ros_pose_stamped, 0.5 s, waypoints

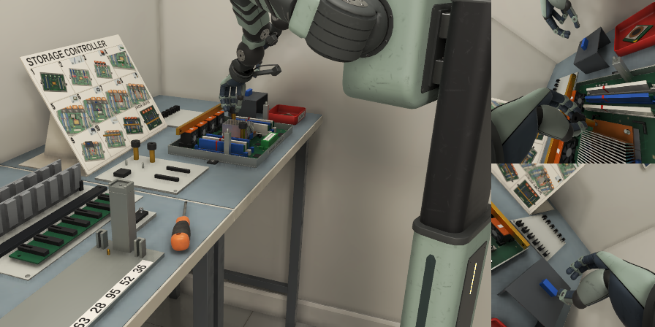R 673 -251 133, 1 0 -100, 94 35 1, 28, tips 12 19 104, 20 60 105, 5 59 105, -8 34 56. L 558 -56 78, 3 1 -100, -94 34 -2, 14, tips 13 -26 104, 18 -52 105, 4 -53 105, -10 -47 102. Base. Camera -434 1052 481, 61 -71 -36, -75 -66 2
right_pose: {position: {x: 0.6728, y: -0.2508, z: 0.1334}, orientation: {x: 0.572, y: 0.820, z: 0.003, w: 0.003}}
right_gripper: {position: 0.0277}
right_thumb: {thumb_x: 0.0125, thumb_y: 0.0192, thumb_z: 0.1042}
right_index: {index_x: 0.0198, index_y: 0.0596, index_z: 0.1051}
right_middle: {middle_x: 0.0051, middle_y: 0.0593, middle_z: 0.1051}
right_ring: {ring_x: -0.0082, ring_y: 0.0335, ring_z: 0.0560}
left_pose: {position: {x: 0.5577, y: -0.0559, z: 0.0783}, orientation: {x: -0.573, y: 0.819, z: -0.005, w: 0.012}}
left_gripper: {position: 0.0136}
left_thumb: {thumb_x: 0.0131, thumb_y: -0.0262, thumb_z: 0.1042}
left_index: {index_x: 0.0183, index_y: -0.0521, index_z: 0.1051}
left_middle: {middle_x: 0.0035, middle_y: -0.0527, middle_z: 0.1055}
left_ring: {ring_x: -0.0103, ring_y: -0.0465, ring_z: 0.1022}
base: {forward: 0.0000, left: 0.0000, turn_left: 0.000}

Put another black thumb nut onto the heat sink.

right_pose: {position: {x: 0.6724, y: -0.2508, z: 0.1336}, orientation: {x: 0.572, y: 0.820, z: 0.003, w: 0.003}}
right_gripper: {position: 0.0280}
right_thumb: {thumb_x: 0.0125, thumb_y: 0.0191, thumb_z: 0.1042}
right_index: {index_x: 0.0198, index_y: 0.0603, index_z: 0.1051}
right_middle: {middle_x: 0.0051, middle_y: 0.0594, middle_z: 0.1050}
right_ring: {ring_x: -0.0082, ring_y: 0.0335, ring_z: 0.0563}
left_pose: {position: {x: 0.5559, y: -0.0566, z: 0.0698}, orientation: {x: -0.573, y: 0.819, z: -0.010, w: 0.019}}
left_gripper: {position: 0.0000}
left_thumb: {thumb_x: 0.0146, thumb_y: -0.0422, thumb_z: 0.0988}
left_index: {index_x: 0.0174, index_y: -0.0427, index_z: 0.1020}
left_middle: {middle_x: 0.0039, middle_y: -0.0461, middle_z: 0.1031}
left_ring: {ring_x: -0.0103, ring_y: -0.0468, ring_z: 0.1022}
base: {forward: 0.0001, left: 0.0000, turn_left: 0.000}
